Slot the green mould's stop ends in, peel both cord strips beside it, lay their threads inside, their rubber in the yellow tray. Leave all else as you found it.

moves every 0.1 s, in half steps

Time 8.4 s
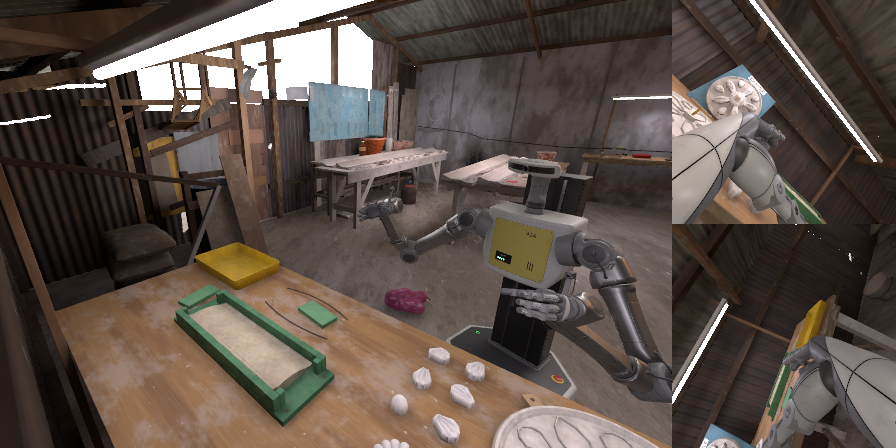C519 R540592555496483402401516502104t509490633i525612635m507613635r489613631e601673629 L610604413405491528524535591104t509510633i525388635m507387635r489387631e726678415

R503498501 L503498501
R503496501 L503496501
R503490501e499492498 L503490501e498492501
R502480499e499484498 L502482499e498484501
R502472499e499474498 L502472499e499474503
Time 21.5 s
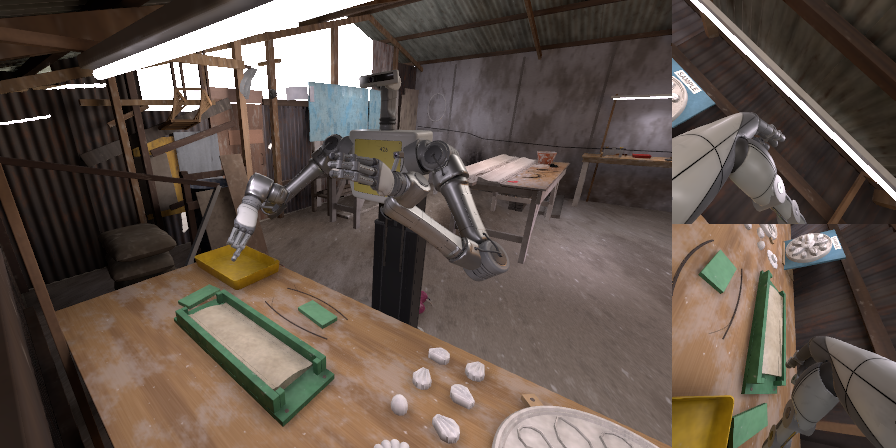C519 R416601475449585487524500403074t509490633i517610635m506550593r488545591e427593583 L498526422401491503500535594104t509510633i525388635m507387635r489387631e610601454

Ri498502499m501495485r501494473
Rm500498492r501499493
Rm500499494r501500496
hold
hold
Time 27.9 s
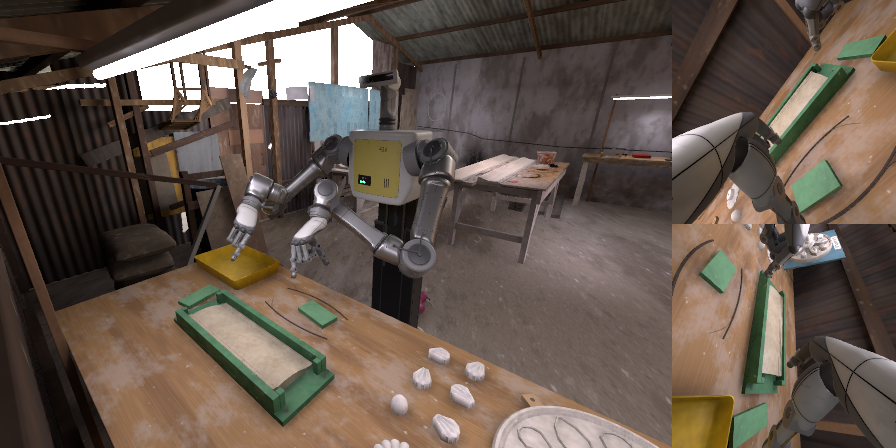C519 R416601475449585487524500403074t509490633i516612634m506547580r490543571e427593583 L478605452517596479571503570073t509510633i516389635m506453581r489457572e560601458

Rt501506501i500491502 L503548492t501494501i500505501
Rt501509501i500488501 L504576487t502491501i500508501
Rt502510500i500489500 L503590485500502500500t502490500i500509500
Rt502509499i500491499 L503584485t502491500i500510500
Rt502509500i500491500 L502560490t500497500i500504500m500500499r500500499e526510502
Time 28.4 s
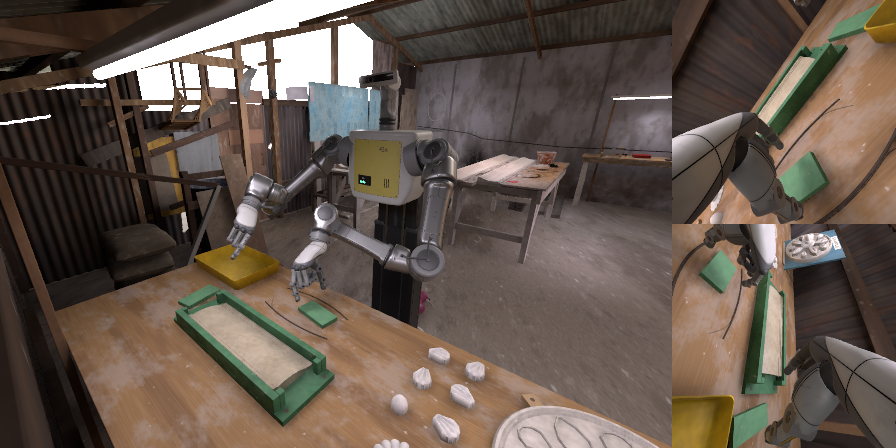C519 R416601475449585487524500403050t511504634i516595635m506547580r490543571e427593583 L478625449518596479571502570052t511496634i516403636m506453580r489457572e568606460

Rt502509500i500491500 L502534495t501482500i501518500m500500497r500500497
Rt502510500i500490500 L501514497t500499500i500501500m501500500r501500500
Rt502510500i500490500 Lt500495500i500505500r500500501
Rt502510500i500489500 Lt499506499i499492499m500500502
Rt501509500i500489500
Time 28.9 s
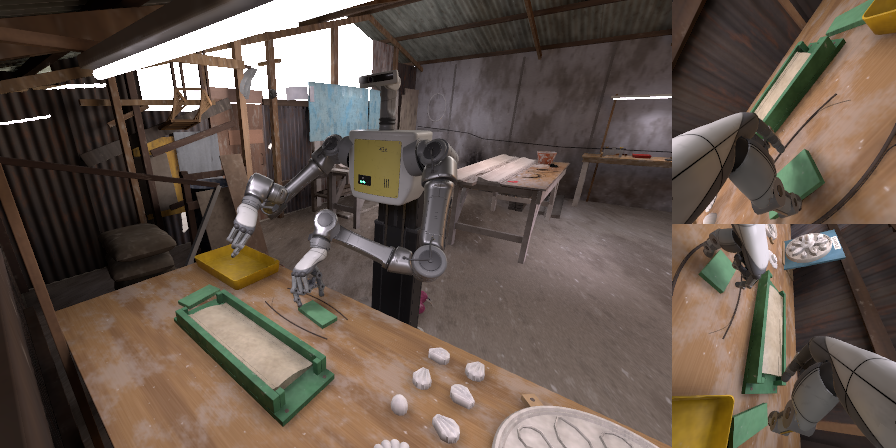C519 R416601475449585487524500403027t513519634i516579636m506547580r490543571e427593583 L478628448518596479571502570045t512491634i516407636m507453580r489457571e570606460

Rt501507500i500494500
Rt501507500i500496499 L503498501i500499500
Rt500501500i501493499
R504498500t501514497i502481495m500500498r500500498
Rt500501500i499500500m500500501r499500500
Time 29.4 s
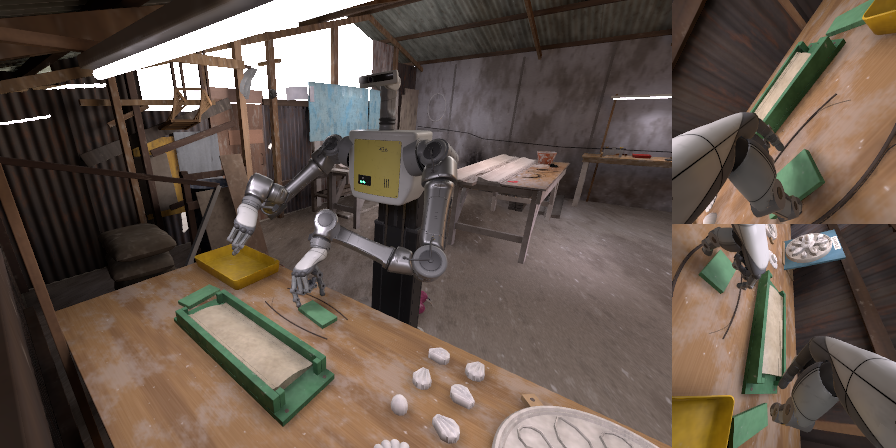C519 R416601475449585487524500403013t515528634i518566634m507547579r490543571e427594583 L478628448518596479571502570049t511493634i516404635m507453581r489457571e570606460

Rt500501500i499503501m500500501r500500501
Rt499497501i498510502r500500501
hold
hold
L502514499
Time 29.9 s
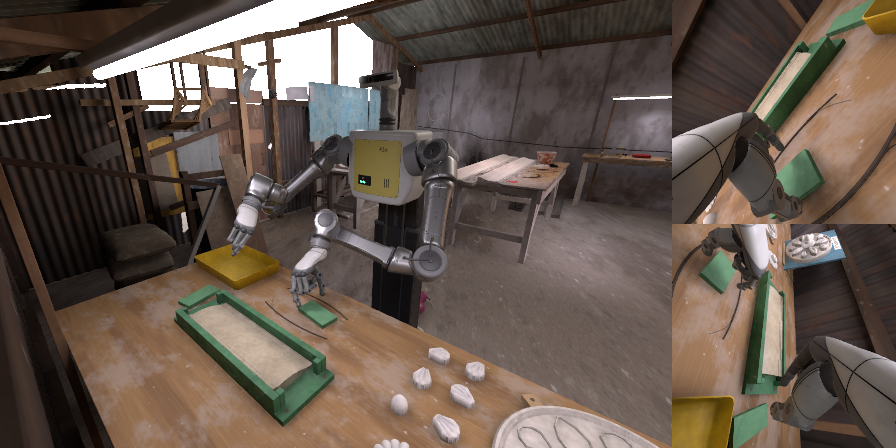C519 R416601475449585487524500403014t515529634i516572635m507547580r489543571e427594583 L478628448518596479571502570049t511493634i516404635m507453581r489457571e570606460

L504532498t500498500i500502500
L505540497t501495500i500506500
L505536497t501492500i500509500
L504522498t502490500i500510500
Lt502489500
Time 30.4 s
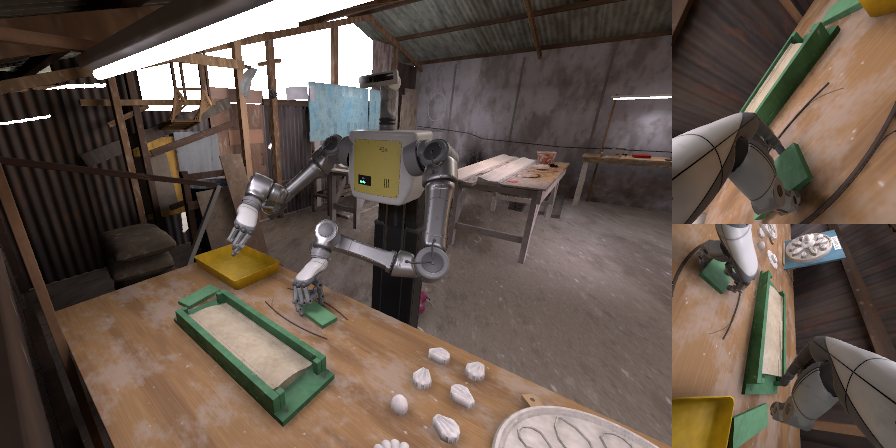C519 R416601475449585487524500403014t515529634i516572635m507547580r489543571e427594583 L479637447518596479572502570036t513485634i516414635m507453581r489457571e573608462

Lt500492499i501509499m500500499r500500499
Lt501477496i502524495m500500497r500500497
Lt503463490i505539489m500500496
Lt503460489i505540488r500500497
Lt504458487i505542486m500500497r500500497
Lt504458487m500500497r500500497
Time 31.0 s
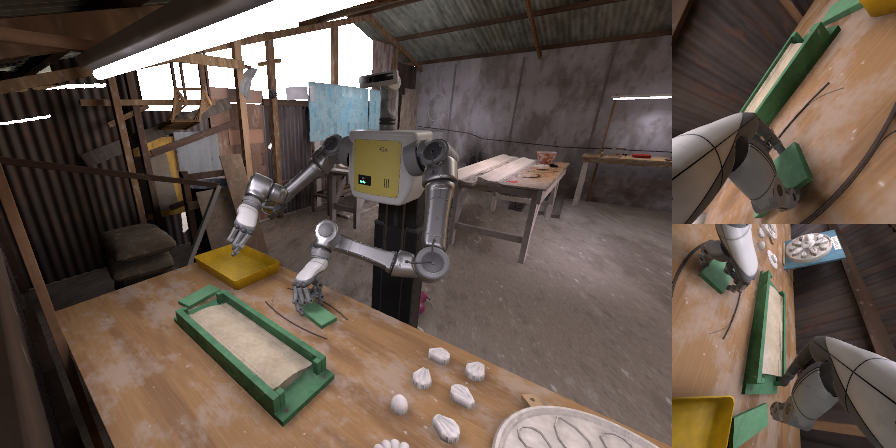C519 R416601475449585487524500403014t515529634i516572635m507547580r489543571e427594583 L479636447518596479571502570033t513483634i518416635m507453577r489457568e573608462

L501496502t504458487m500500497r500500497
R504496498497498499500 L504478503t504459487m500500497r500499497
R507496496495496498500 L505454504t504459487m500500497r500499497
R511494495493494495500 L505422506t505459487m500500497r500499497e479480481
R512494494490492494500 L504402507501502502500t505459487m500500497e472472476
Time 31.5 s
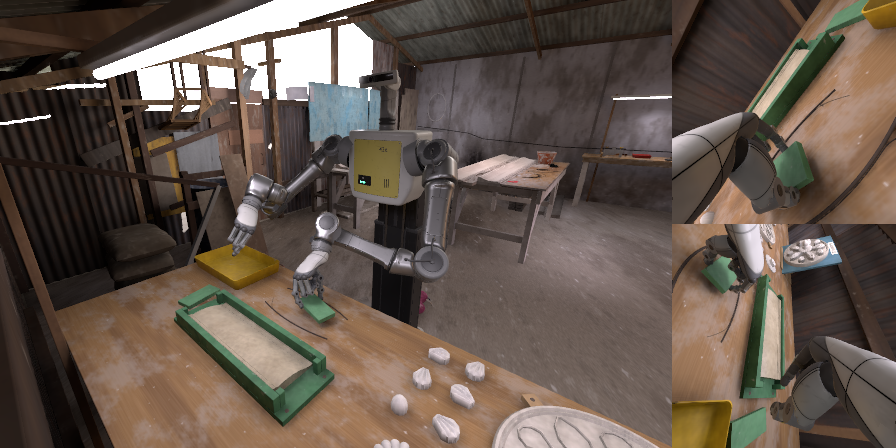C519 R417600474451585483526497404014t515529634i516572635m507547580r489543571e428594584 L479628448517596479571503570032t513482634i523416636m507453571r489456562e571607460

R515494490487488493500 L499402507499512507500t506459487m500499497r500499498
R517494489487488491500 L492420506500524513500t506459487r500498499
R519494488486486489500 L487446505500530518500
R520494487484486490500 L486470503499532521500
R519494488484486490500 L486486503500534522500
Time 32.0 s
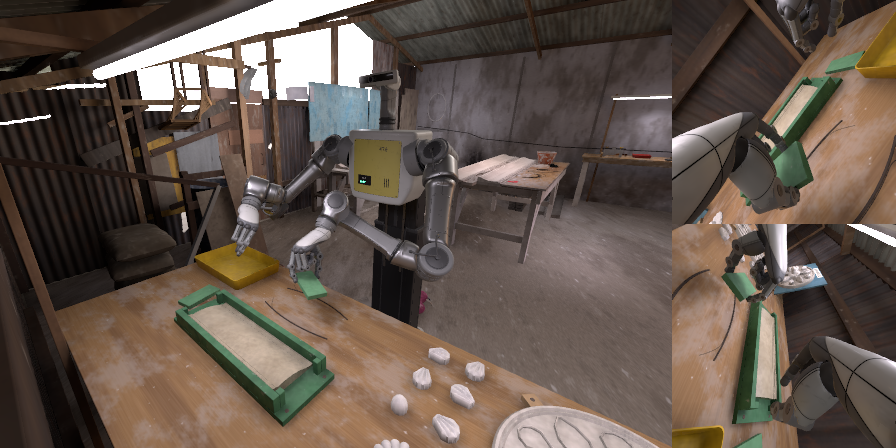C519 R422599470460586468536483408014t515529634i516572635m507547580r489543571e429596587 L476611449501597477583512555032t513482634i523416636m507452568r489453561e573602455

R518492486484486490500 L485492501500534522500
R518494486484486490500 L484494499500534522500
R518494486485486488500 L483494502500534522500t509458487i499543485m500499499
R519494488485486488500 L485494501500534522500t510458487
R516494487484488490500 L484494499500534522500t510458487i503542486
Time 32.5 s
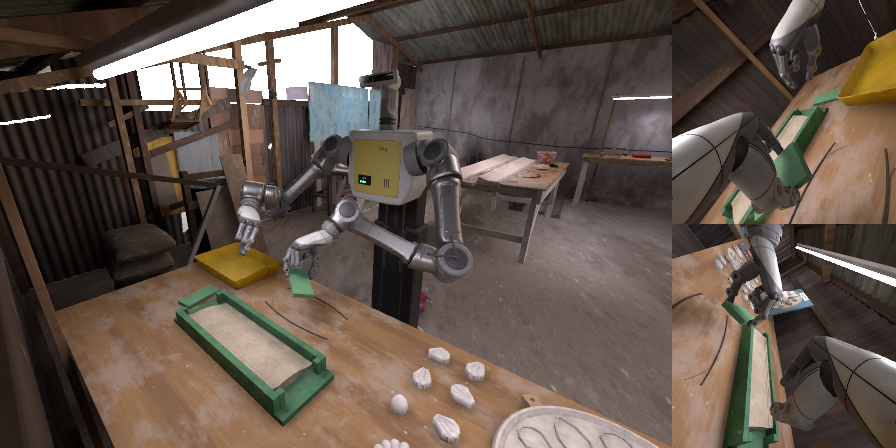C519 R426598466474584452545467417014t515529634i516572635m507547580r489543571e430597590 L470609450477595480592528527033t513483634i514416635m507451567r489453561e585601452

R518494486484488490500 L484496499500534522500t509461489i506537490
R518494486484486490500 L482496500502534521500t509465490i505534491
R519494488484486490500 L484496499502534521500t509467492i505532492e531476477
R516496487484486490500 L481496498500534522500t508469493i504531493e527470473
R516496487486486489500 L481496498500534522500t508470493i504530493e520464469
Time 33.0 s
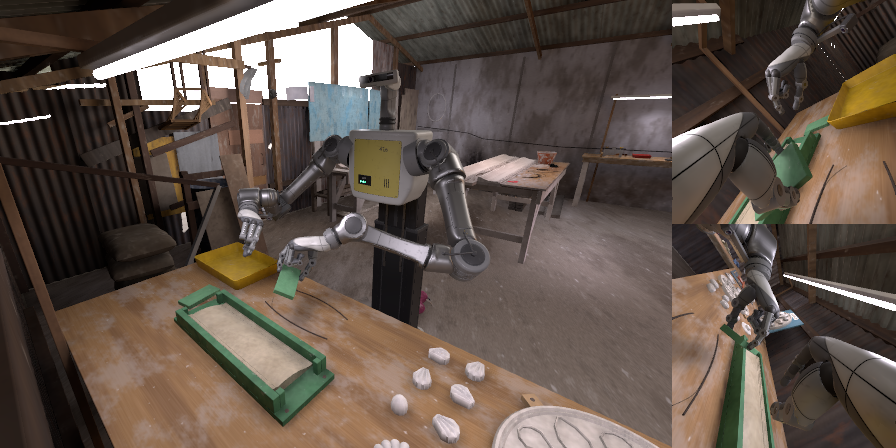C519 R431597462487578439550452428014t515529634i516572635m507547580r489543571e430598592 L464608450455589490589545500034t513483634i514415635m507451567r489453561e594596447

R518494486486486489500 L481496498500534522500t508470493e515456463
R518494486484486490500 L481496498502534521500t508469492i505532492e507444456
R516496487483486489500 L481496498502534521500t508464490i506536490e498426447
R516496487484486490500 L481496498502534521500t508461489i506539489e485400436
R516496487486486489500 L479496499500534522500t508459487i506541487
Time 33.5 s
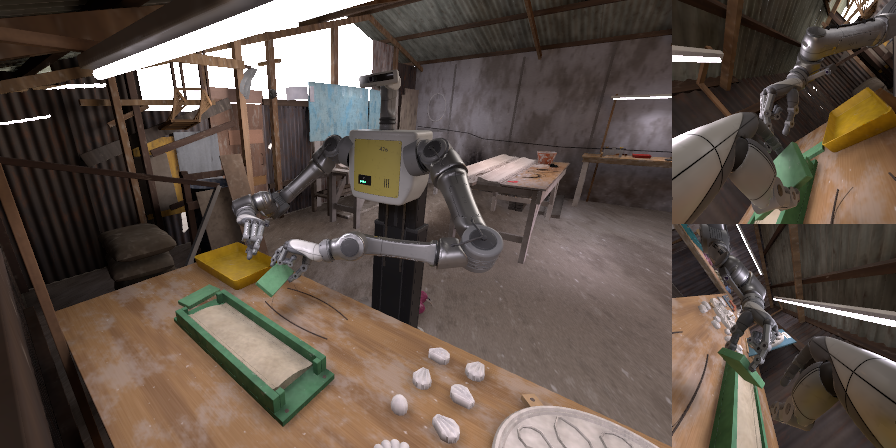C519 R435596458501570429553439441014t515529634i516572635m507547580r489543571e429596592 L459607450440580505577560477033t513483634i515415635m507451567r489453561e595581435

R517496489487488491500 L480496497500532522500i507541487
R513496491489490492500 L482494491501528520500t508460488i507540488e422348443
R511496495493492495500 L488494490501524515500t508461488i507539488
R507494496494494496500 L494496496500520509500t507462489
R506496499 L498498501500512504500
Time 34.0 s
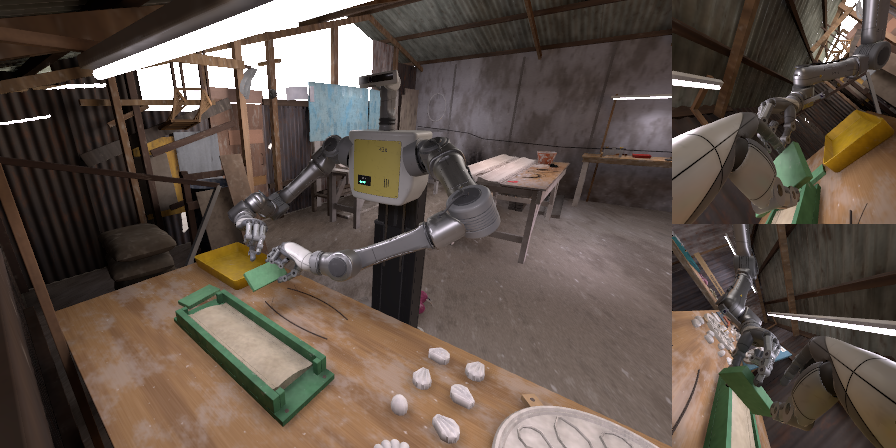C519 R439595454512562422554430453014t515529634i516572635m507547580r489543571e429597589 L453605450430568523556572459033t513482634i518415635m507451567r489453561e581552424

hold
Lt508460488i503541487
hold
R503498501499500498500
hold
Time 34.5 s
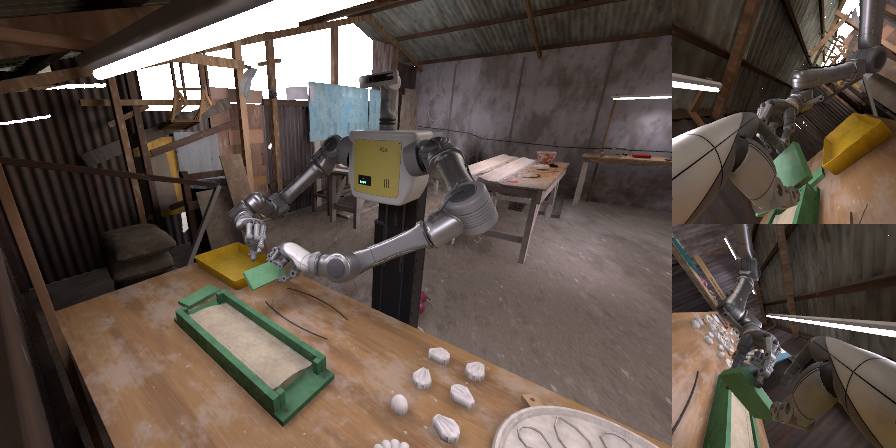C519 R439595454513561422554430453014t515529634i516572635m507547580r489543571e430597589 L453605450430567525555572458033t513482634i518415635m507451567r489453561e579551424

L501498502
R501498502
hold
hold
L500498504
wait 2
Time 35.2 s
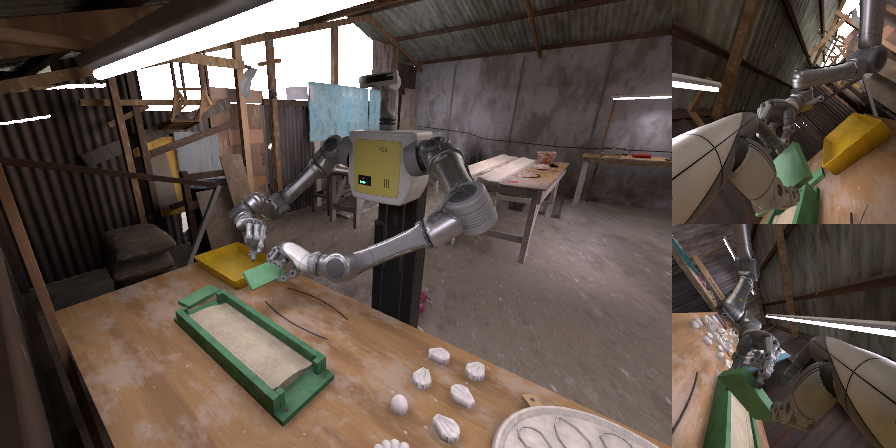C519 R439595454513561422553429453014t515529634i516572635m507547580r489543571e430597589 L453605450430568525555572458033t513482634i518415635m507451567r489453561e579551424

hold
R504508491500502500500 L503496501t509460488
R505520479502504499500 Lt509460488
R507528470501504497500 Lt509460488
R508530467t500501500 Lt509460488
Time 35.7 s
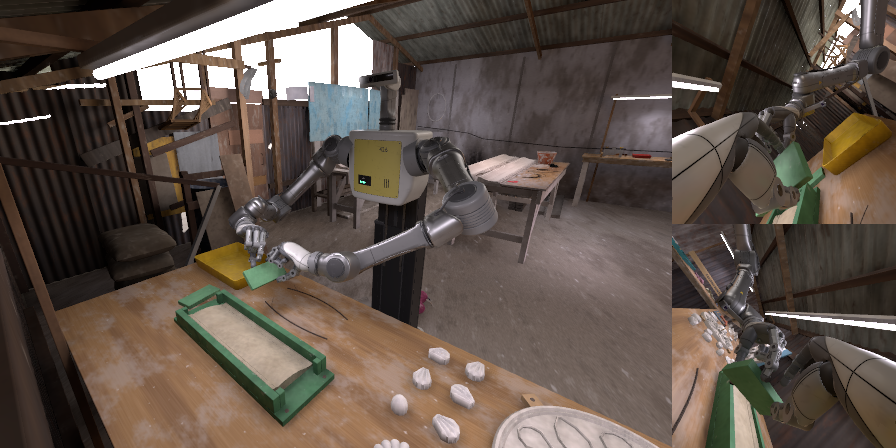C519 R440599449512561422551429452014t515529634i516572635m507547580r489543571e431598586 L453605450430568524555572458033t513482634i518415635m507451567r489453561e579551424

R509526469500502500500t500504500i500497500 Lt509460488
R507520474 Lt509460488
R504510487t500504500i500496500 Lt510460488
Rt500503500i500496500 Lt510460488
Rt500503500i500496500 Lt510460488
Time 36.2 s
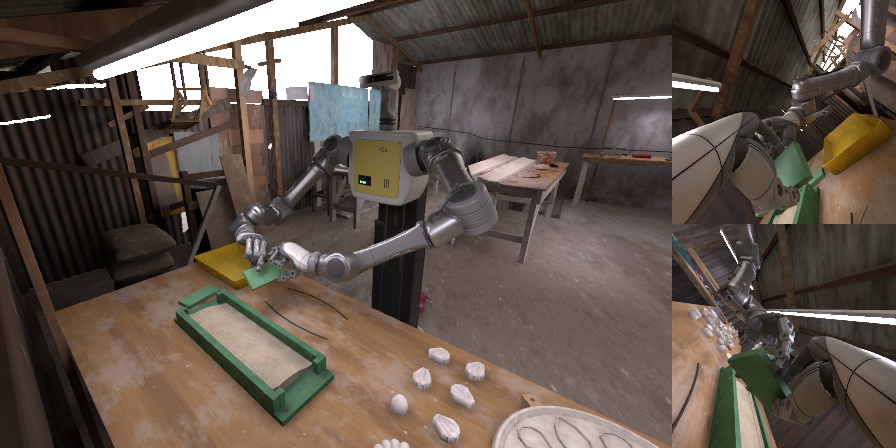C519 R441603445512561422551429452008t516534634i516568635m507547580r489543571e434600581 L453605450430568525555572458033t513482634i518415635m507451567r489453561e579551424

Rt500503500i500496500 Lt510460488
R501498502t500503500i500496500 Lt510460488
Rt500503500i500496500 Lt510460488
Rt500499500 Lt510460488
Rt501514496i502486495m500500498r500500499 Lt510460488
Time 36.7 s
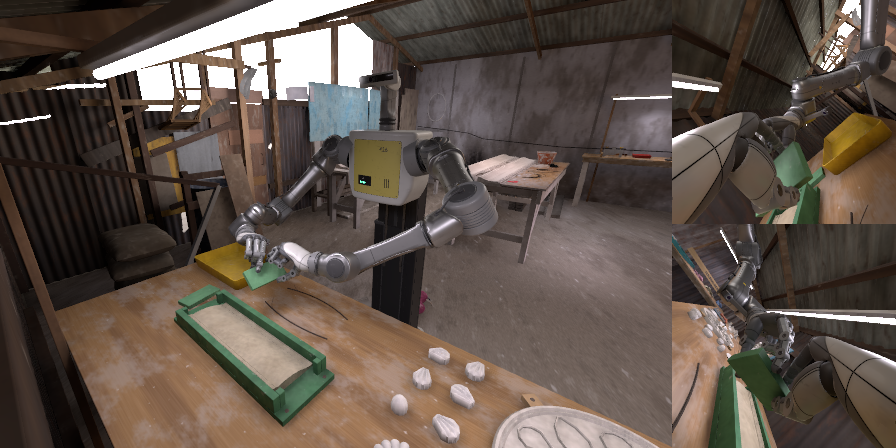C519 R441603445512561422551429452003t516535634i517563636m507547580r489543571e434600581 L453605450430568524555572458033t513482634i518415635m507451567r489453561e579551424

Rt503529488i505473487m500500497r500500497 Lt508469493i502532492
Rt505540480i508464479m500500496r500500497 Lt503489499i500511499
Rt505538480m500500497r500500497 Lt500501500i500499500
Rt505539480i507464479m500500497r500500497
Rt505538480m500500497r500500497 Li500499500
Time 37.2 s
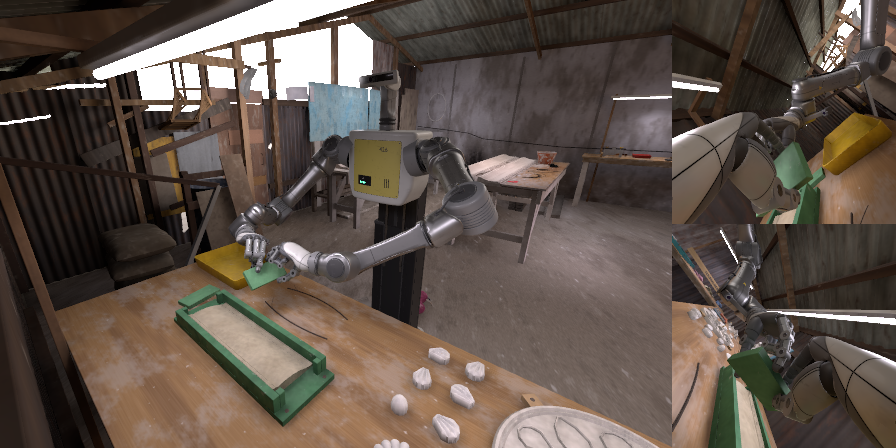C519 R441603445512561422551429452000t517538634i517562635m507547575r489543566e434600581 L453605450430567525555572458037t513485634i518413636m507451567r489453561e579551424

Rt505538480m500500497r500500497 Lt500500499
Rt505538481m500500497r500501497 Lt500502500i500498500
Rt504537481m500500497r500501497 Lt499507500i500493500m500501504r500501503
Rt504536482i507465480m500500497r500501497 Lt498510500i499490500m500501506r500501506
Rt505536482m500500497r500501498 Lt499506500i499494500m500500506r500501506
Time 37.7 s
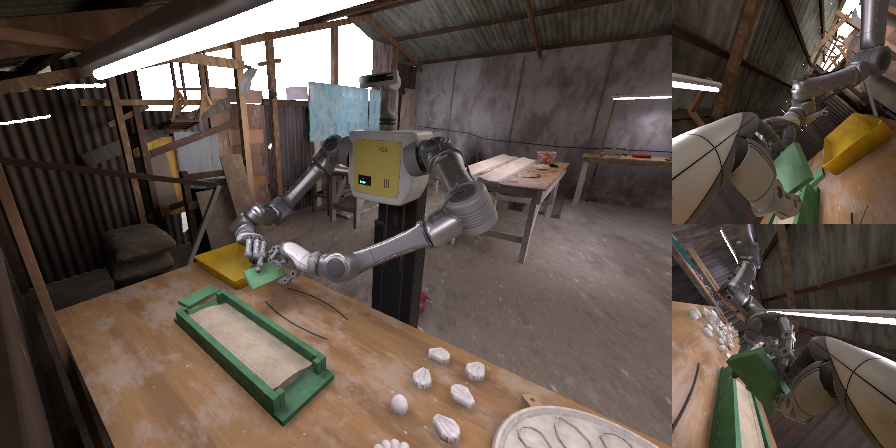C519 R441603445512561422551429452000t517538634i518562635m507547570r489545562e434600581 L453605450430568524555572458049t511493634i517404636m507452572r489455565e579551424

R498498501t505536482m500501497 L504496503t500501500i499499500m500500507r500501506
R486502494t505536482i507466481r500502499 L515484499i499502500m500500506r500502504
R472504485501500502500t505536482m500501499 L531470491i499501500m500501506r500502504
R458502483507500510500t505536482 L548460480498492496500t501496500i500504500m500501503r500501502
R451496487514500520500t504536482 L553460473497484490500t501493500i500507500
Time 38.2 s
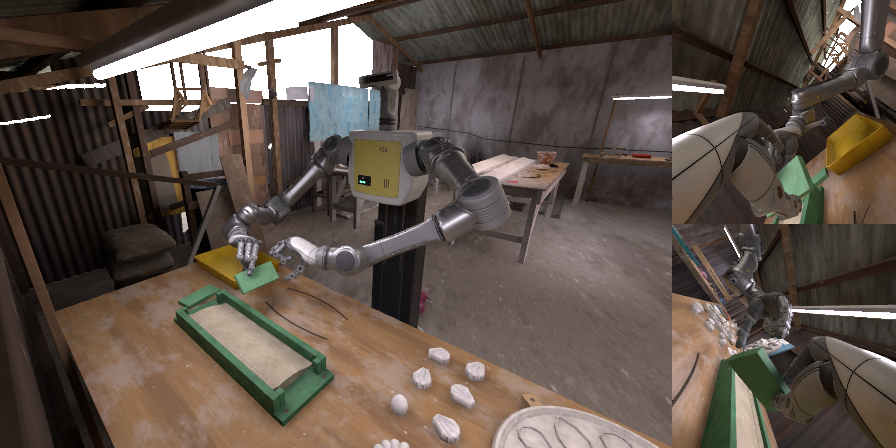C519 R434604442509564424554433449000t517538634i517562635m507548568r489547560e433598577 L460599447431569521558571460044t512491634i516407636m507453580r489457571e586547423

R447492493520500526500t504536482 L546472472495476487500t502490500i500510500
R451490496521500528500t504536482 L531488477494472483500t502489501i500510500
R449490497522500529500t504536482 L524500481493470481500t502491501i500510500
R451490496522500529500t504536482 L523502475492468479500t501493500i500511500
R449490497521502528500t504536482 L525502469493466481500t501493500i500506500
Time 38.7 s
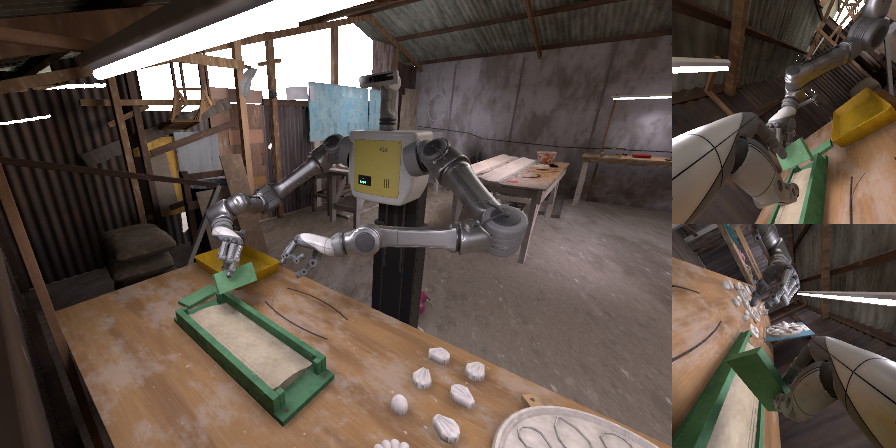C519 R420603441492577437568459440000t517538634i517562635m507548568r489547560e423584572 L468598439441580501578557474022t514477634i517424636m507453580r489457571e604567430

R452490498521502528500t504536482 L523500470493466481500t501498500i500506500
R450492499519500528500t504536482 L520500474493466481500t501497500e497564533
R452492498520500530500t504536482 L519500475493466481500t500497499i500505499e486548525
R451494496522500529500t504536482 L518502473493466481500t501487497i501513497m500500498r500499498e482534518
R453498495521500528500t504536482 L518500473493468481500t500498500i499500500m500499500r500500501e478522509
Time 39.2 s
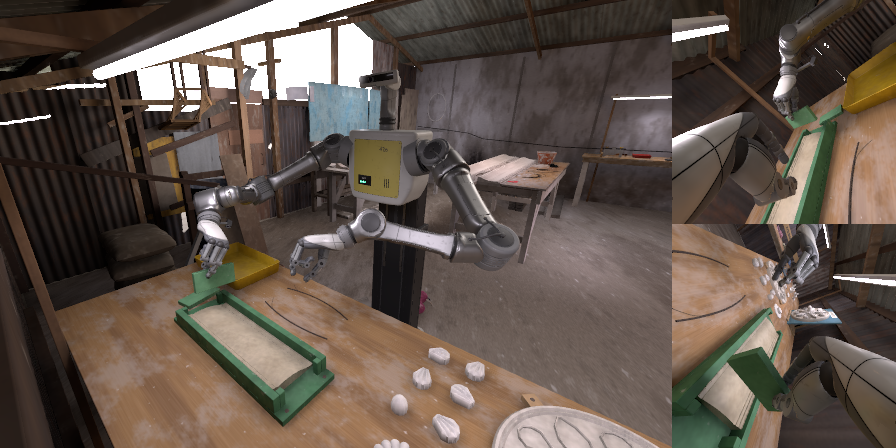C519 R406602440471583452575488435000t517538634i517562635m507548568r489547560e418572564 L475599430458589481591542496007t516467633i517434634m507453579r489456570e605582437

R459514494515500521500t504536482 L519500475493468481500i499496501m500500501r500500501e473514505
R467532492511500517500t504536482 L517500476493470481500
R480540492t504536482 L511500483493476486500
R491538496t504536482 L508500489495482489500
R497522499500502500500t504536482 L504498495497490495500
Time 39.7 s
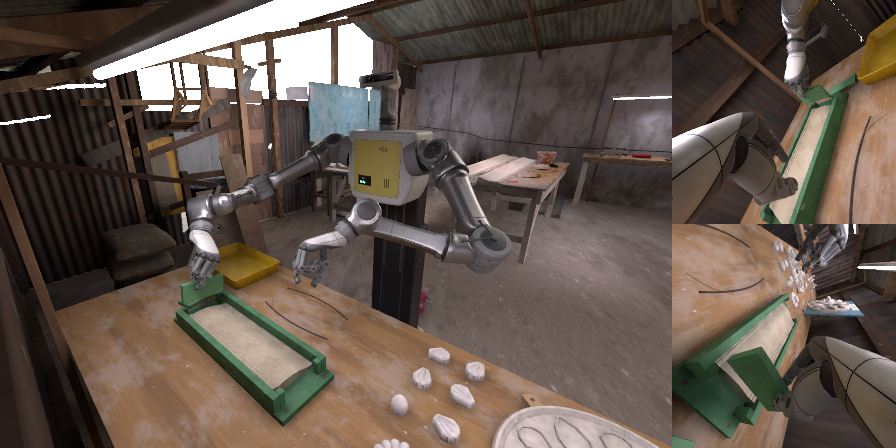C519 R399610438463583457576500435000t517538634i517562635m507548568r489547560e420569558 L479600424474592470594531514014t515471634i516428636m507453581r489457572e601584438

R500508500t504536482 L500496500498496496500
Rt504536482 L501498502
Rt504536482
Rt504536482
Rt504536482
Rt504536482
Rt504536482
R502498504t504536482
Rt504536482
Rt504536482
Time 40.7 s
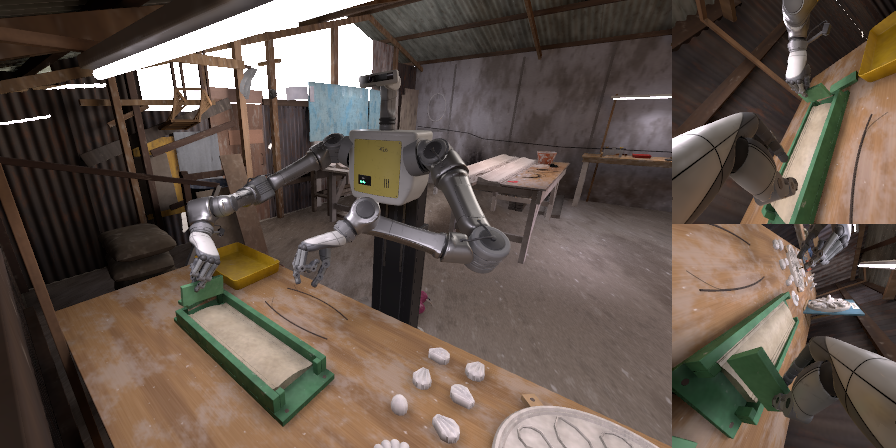C519 R399612438463583458575500434000t517538634i517562635m507548568r489547560e420570558 L479600424476592469594530515014t515471634i516428636m507453581r489457572e600584438

R502496504t504536482
Rt504536482
Rt504536482
R499502503502498499500t504536482
R499510503502496495500t504536482
R499514503t504536482
R500514504500498496500t504536482
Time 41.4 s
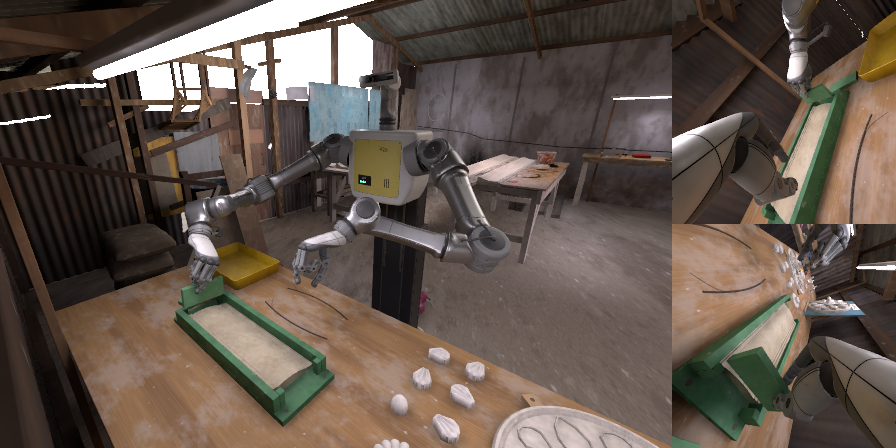C519 R399613438466584458576499435000t517538634i517562635m507548568r489547560e421570557 L479600424476592469594530515014t515471634i516428636m507453581r489457572e600584438

R503510505t504536482
R506504508500500500500t504536482
R505504506502500499500t504536482
R501506502504500495500t504536482
R497508499506500495500t504536482
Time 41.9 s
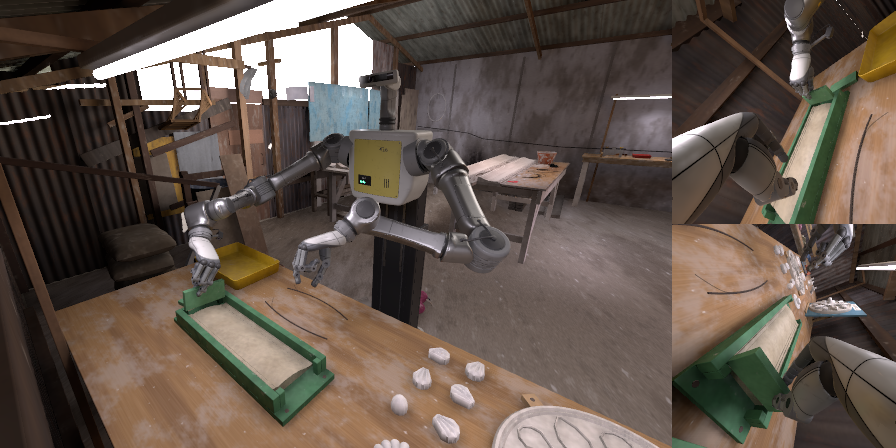C519 R399616438468585459576498436000t517538634i517562635m507548568r489547560e421570556 L479600424476592469594530515014t515471634i516428636m507453581r489457572e600584438

R492508502506500495500t504536482
R493508504t504536482
R495510503504500498500t504536482
R501514502t504536482
R503514501t504536482
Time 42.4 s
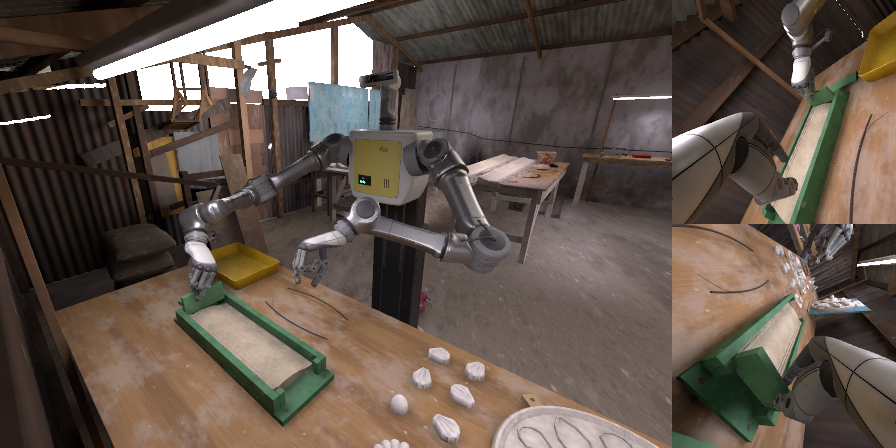C519 R397620438470588462576498436000t517538634i517562635m507548568r489547560e423569553 L479600424476592469594530515014t515471634i516428636m507453581r489457572e600584438

R504518503t504536482
R503516501t504536482
R503516501t504536482
R501510502t504536482
R502506504t504536482
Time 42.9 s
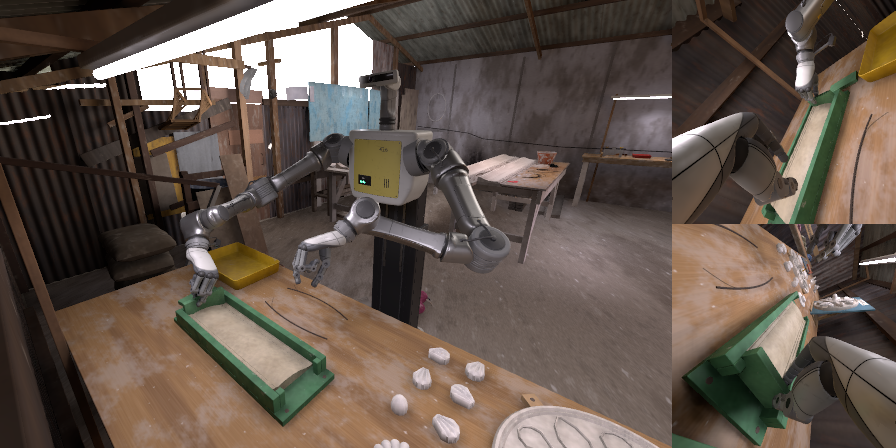C519 R398624438470588462576498436000t517538634i517562635m507548568r489547560e424571552 L479600424476592469594530515014t515471634i516428636m507453581r489457572e600584438

Rt504536482
R502498504t504536482
Rt504536482
Rt504536482
Rt502519493i503482492
Rt500501500i500499500
Rt500499500i500501500
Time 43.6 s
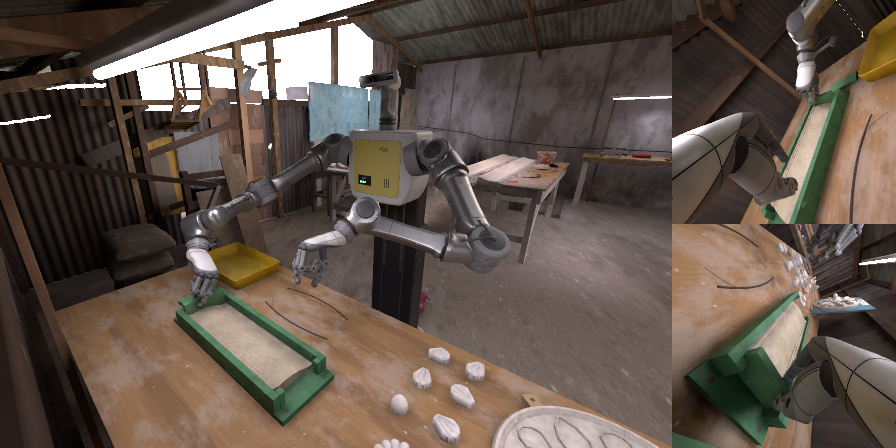C519 R398625438470588462576498436003t516537634i517563635m507548568r489547560e424571552 L479600424476592469594530515014t515471634i516428636m507453581r489457572e600584438

hold
Rt500500499i500500499
Rt500499500
Rt499496500i499504500m500500501
Rt498492500i499509500m500501504r500498505
Rm500500505r500497507
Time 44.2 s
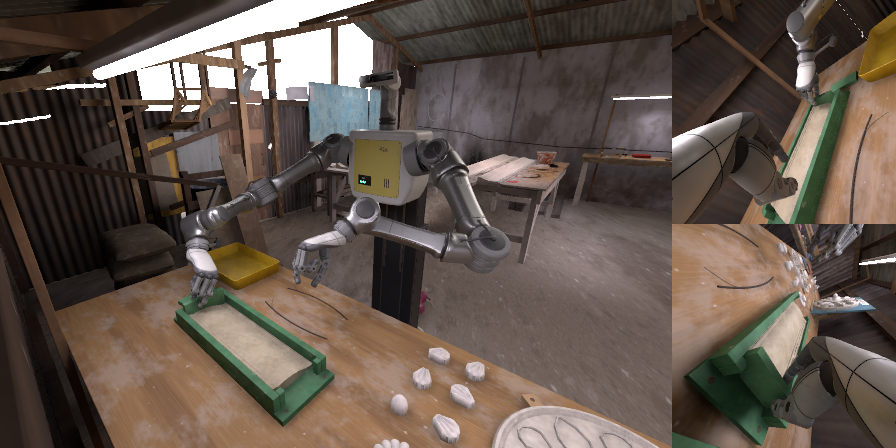C519 R398625438470588462576498436013t515530634i516570635m507549571r489545563e424571552 L479600424476592469594530515014t515471634i516428636m507453581r489457572e600584438

Rt500496500i500504500m500499508r500497507
Rr500499506
Rm500500504
R502492504m500500502 L499498503503502501500
R502480504m500500502r500500501 L497496504508508503500
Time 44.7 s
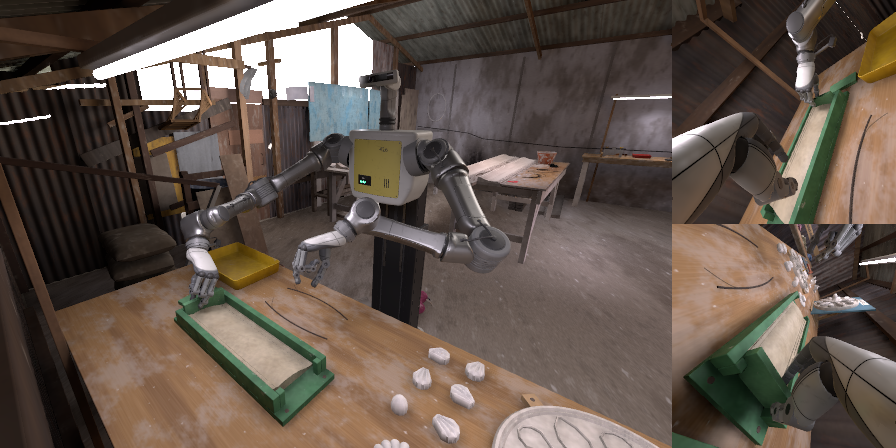C519 R398624438470588462576498436016t515528634i517573635m507548578r489544571e424571552 L479600424475592470594530514014t515471634i516428636m507453581r489457572e600584438

R505462504 L496494505514514506500
R506446508m500500502e484478508 L496494506522520509500
R514440515e479476520 L495494507527524509500
R523440527 L492492506530526510500
R528448542t499495500i500505500 L491490505531526511500
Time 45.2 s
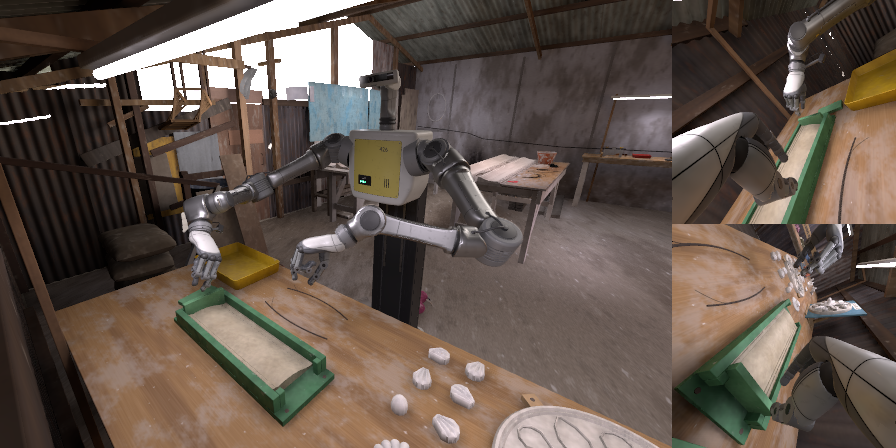C519 R401611442470588462576499435016t515528634i517573635m507547580r489543571e419567558 L476599426465594496594535503014t515471634i516428636m507453581r489457572e604577434

R526460559497498499500t499492500i500509500 L491492505531526511500
R515472569497496499500t498489500i499511500 L492492506528528510500
R497488578496494502500t498489500i499511500 L490492507528528510500
R483496581496492502500t498489500i500511500 L487492509523528515500
R477502582495492503500t498489500i500511500 L483490515517528520500
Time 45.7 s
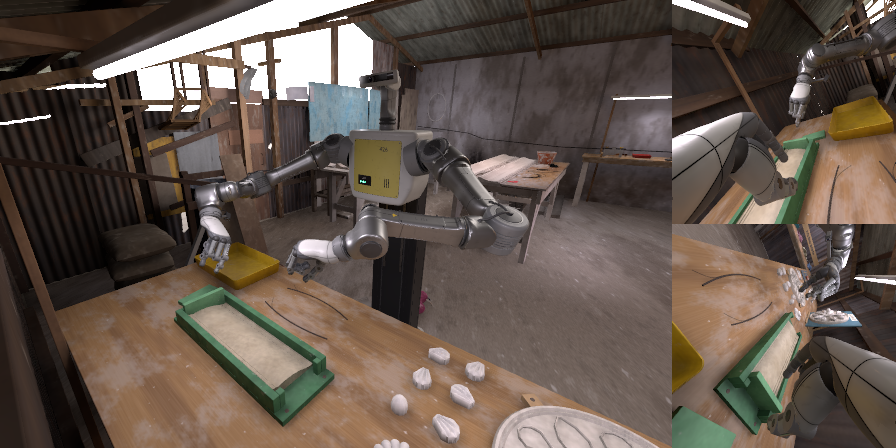C519 R401606460470586458579498439041t512512634i516590635m507547580r489543571e413568577 L473597429458587526588546490014t515471634i516428636m507453581r489457572e603566429

R477500582494492501500 L481488523505524527500
R478502581494492501500 L481486525493518530500
R477512574496492502500 L482488527482512531500
R475530562496492502500 L484490526475506531500
R476550541496494502500 L485494523472502528500
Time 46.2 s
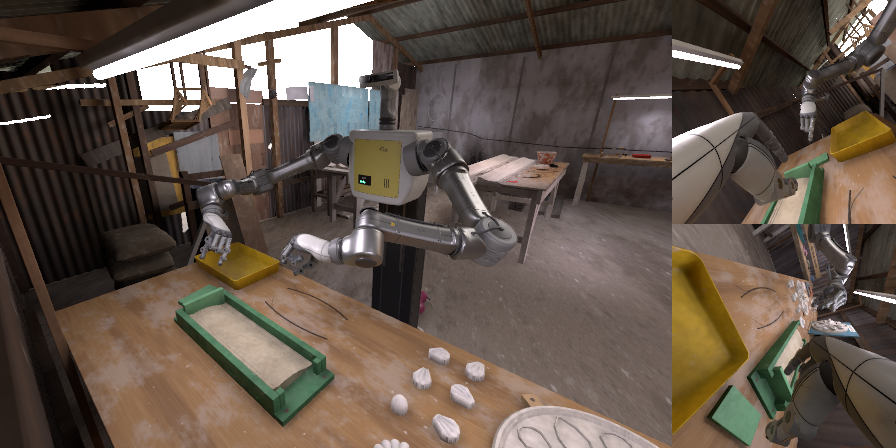C519 R395610477471583452583497445049t511506634i516595635m507547580r489543571e412569596 L467594435440577523571564472014t515471634i516428636m507453581r489457572e600577434

R480566514 L487492522472500528500
R487572496 L487492522472500528500
R489568488 L489494522472498528500
R492552488 L489492519474498524500
R496538493 L492494515480500519500
